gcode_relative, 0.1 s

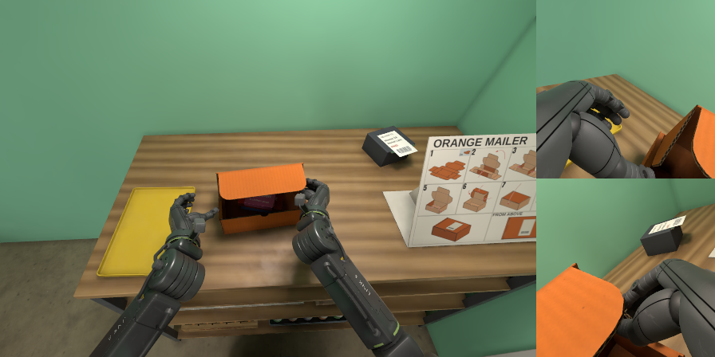R 536 -116 127, 82 43 -37, 46 -89 0, 1, tips 13 32 104, 17 47 105, 3 46 106, -11 48 102, -23 43 91. L 471 136 147, 75 -47 -46, -55 -83 -5, 58, tips 12 -4 105, 17 -74 105, 4 -75 105, -10 -75 102, -23 -74 92. Base. Head -3 49. Camera 129 -4 631, 65 -3 -76, -5 -100 0

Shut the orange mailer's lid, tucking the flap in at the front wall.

T1 G91 G1 X0.0 Y0.0 Z0.0 A0.0 B0.0 C0.0 S0.3
T2 G91 G1 X1.1 Y0.9 Z3.1 A2.0 B0.3 C-3.4 S58.9
